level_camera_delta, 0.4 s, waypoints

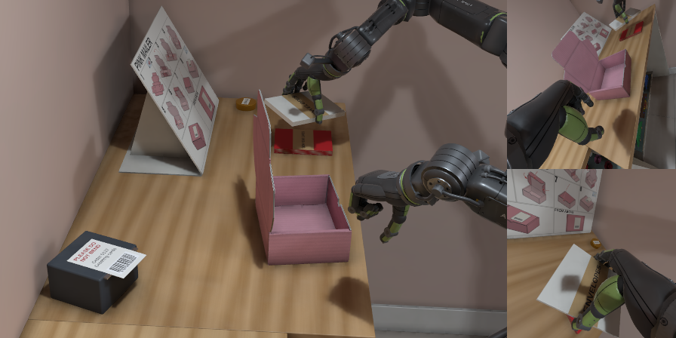R 135 756 1698, -13 99 6, -52 -12 84, 96, tips 14 -18 120, 22 113 121, 5 113 121, -12 112 119, -28 103 103. L 216 696 1094, -13 98 17, 59 22 -78, 26, tips 15 -18 125, 15 -75 125, 6 -43 74, -10 -40 66, -21 -39 59. Base. Camera 872, 1 48 88, 100 -3 0

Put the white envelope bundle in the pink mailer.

R494488436504467503500t497514503i499482506m500496501r500490503l500500500 L500500500500500500501t500500500i501500500m500500500r500500500l500500500 B500500500
